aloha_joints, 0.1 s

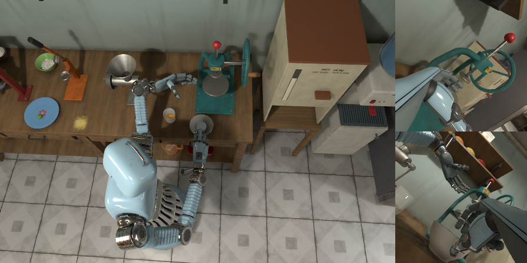R joints 37 3 -72 80 -13 14 40, 281 362 64, 6 74 -67, -1 68 74, 41, tips 16 61 129, 26 118 127, 6 119 127, -9 63 66, -21 61 58. L joints -7 19 100 123 -90 89 -127, 214 536 299, 80 -59 -11, -58 -81 9, 108, tips 16 -23 126, 25 -155 127, 6 -155 128, -11 -156 122, -28 -156 103. Torso joints 383. Camera 366 -231 1571, -6 38 -92, 100 6 -4
[-0.118, 0.325, 1.739, 2.151, -1.575, 1.557, -2.220, 1.00, 0.016, -0.023, 0.126, 0.025, -0.155, 0.127, 0.006, -0.155, 0.128, -0.011, -0.156, 0.122, -0.028, -0.156, 0.103, 0.641, 0.047, -1.264, 1.399, -0.220, 0.236, 0.693, 0.38, 0.016, 0.061, 0.129, 0.026, 0.118, 0.127, 0.006, 0.119, 0.127, -0.009, 0.063, 0.066, -0.021, 0.061, 0.058, 0.383]

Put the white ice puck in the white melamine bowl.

[-0.118, 0.325, 1.739, 2.152, -1.575, 1.556, -2.219, 1.00, 0.016, -0.022, 0.126, 0.025, -0.155, 0.128, 0.006, -0.155, 0.127, -0.011, -0.156, 0.122, -0.028, -0.156, 0.103, 0.676, 0.137, -1.275, 1.570, -0.197, 0.143, 0.732, 0.37, 0.016, 0.060, 0.128, 0.026, 0.117, 0.127, 0.007, 0.118, 0.128, -0.009, 0.063, 0.069, -0.020, 0.061, 0.060, 0.383]
